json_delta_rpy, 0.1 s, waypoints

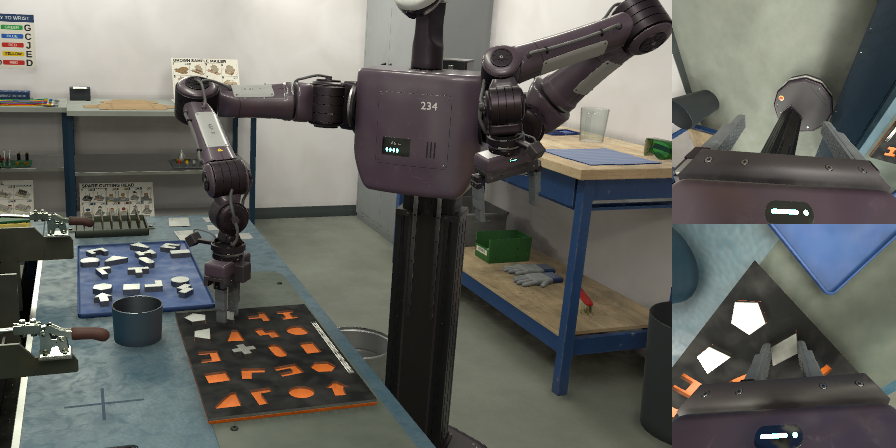R 436 -285 24, 0 0 -100, -100 2 0, 37. L 267 235 281, -25 8 -96, 64 -73 -23, 110. Base. Camera 1763 435 621, -91 -34 -26, -36 93 4

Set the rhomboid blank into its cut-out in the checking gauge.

{"right": {"position": {"x": -0.2, "y": -0.4, "z": -0.8}, "rotation": {"roll": 0.0, "pitch": 0.0, "yaw": 0.5}, "grip": 0.43}, "left": {"position": {"x": 0.4, "y": -0.1, "z": -0.2}, "rotation": {"roll": -0.1, "pitch": -0.5, "yaw": -0.8}}, "base": {"forward": -0.1, "left": -0.3, "turn_left": 0.0}}
